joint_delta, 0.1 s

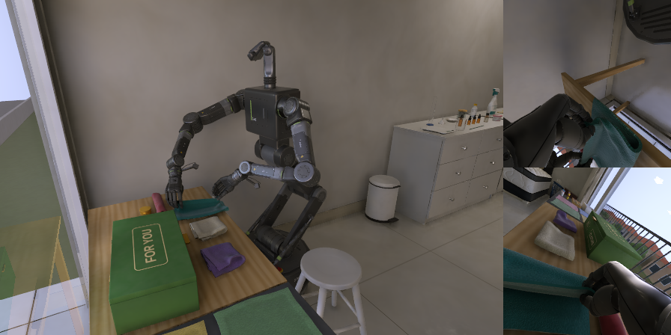R joints 72 17 -106 61 -56 18 135, 561 17 749, 5 21 -98, 50 84 20, 0, tips 16 42 123, 23 55 126, 3 52 124, -13 48 122, -27 51 109. L joints 24 40 -69 118 9 -43 -48, 373 51 748, 81 1 -58, 21 93 31, 0, tips 19 -44 122, 20 -60 126, 4 -49 122, -13 -50 121, -28 -53 110. Torso joints 297. Base. Camera 1001 1274 1419, -53 -77 -35, -82 57 -1

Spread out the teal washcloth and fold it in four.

R500501503499502501499500t503527487i496483493m501494497r500500500l500500500 L504516502510512503499500t500478488i499521492m500501500r500500500l500500500 B500500500
